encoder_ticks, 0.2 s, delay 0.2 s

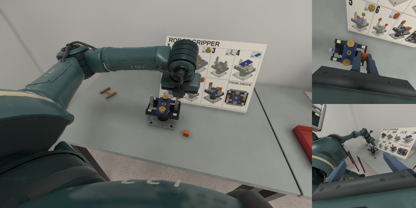R joints 0 54 48 119 -37 92 -32, 280 -302 363, 17 97 -19, 98 -18 -5, 110. L joints 80 44 -76 121 -120 101 90, 465 181 156, 43 15 -89, 34 -94 0, 16. Torso joints 355. Base. Head 33 45. Camera 98 44 485, 60 38 -70, 54 -84 0
2053,2668,2593,3401,1625,3098,1687,110,2954,2549,1186,3423,679,3198,3077,16,355,0,0,2048,2420,2557

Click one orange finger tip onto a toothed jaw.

2053,2668,2593,3401,1625,3098,1687,110,2946,2554,1181,3426,671,3191,3077,9,355,0,0,2048,2420,2557
